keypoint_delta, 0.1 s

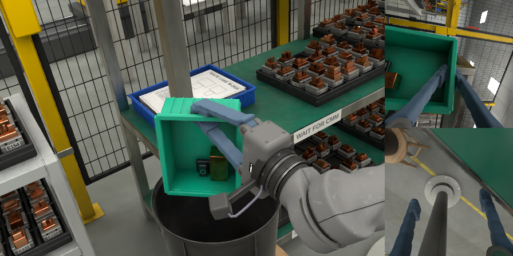R 309 182 932, 0 100 0, 14 0 99, 124. L -24 314 532, -57 -14 81, 9 -99 -11, 4. Camera 1207, -7 54 84, 99 13 0

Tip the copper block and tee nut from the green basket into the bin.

R500500500 L496536479496463483497453490
